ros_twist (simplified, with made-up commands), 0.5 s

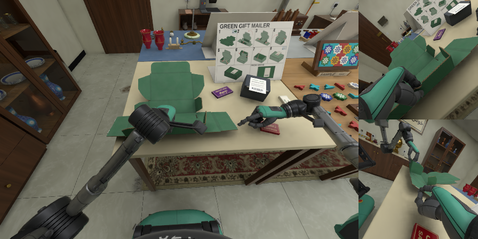R 462 -338 806, -13 45 -88, 27 87 41, 0, tips 33 78 94, 29 110 121, 6 40 64, -10 37 59, -22 38 54. L 420 13 889, 10 0 -100, -98 15 -10, 0, tips 16 -40 123, 20 -53 125, 5 -51 124, -12 -48 122, -28 -50 109. Base. Head -3 43. Camera 139 -4 1282, 63 -4 -77, -5 -100 1

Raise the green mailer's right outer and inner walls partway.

right_twist: {linear: {x: -0.005, y: 0.035, z: -0.036}, angular: {x: 0.01, y: 0.00, z: -0.03}}
right_gripper: {position: 0.000}
right_thumb: {thumb_x: 0.000, thumb_y: 0.000, thumb_z: 0.000}
right_index: {index_x: 0.000, index_y: 0.000, index_z: 0.000}
right_middle: {middle_x: 0.000, middle_y: 0.000, middle_z: 0.000}
right_ring: {ring_x: 0.000, ring_y: 0.000, ring_z: 0.000}
right_little: {little_x: 0.000, little_y: 0.000, little_z: 0.000}
left_twist: {linear: {x: 0.031, y: 0.005, z: 0.050}, angular: {x: 0.02, y: 0.40, z: -0.08}}
left_gripper: {position: 0.000}
left_thumb: {thumb_x: 0.000, thumb_y: 0.000, thumb_z: 0.000}
left_index: {index_x: 0.000, index_y: 0.000, index_z: 0.000}
left_middle: {middle_x: 0.000, middle_y: 0.000, middle_z: 0.000}
left_ring: {ring_x: 0.000, ring_y: 0.000, ring_z: 0.000}
left_little: {little_x: 0.000, little_y: 0.000, little_z: 0.000}
cmd_vel: {linear: {x: 0.000, y: 0.000}, angular: {z: 0.000}}
head: {pan: 0.00, tilt: 0.00}
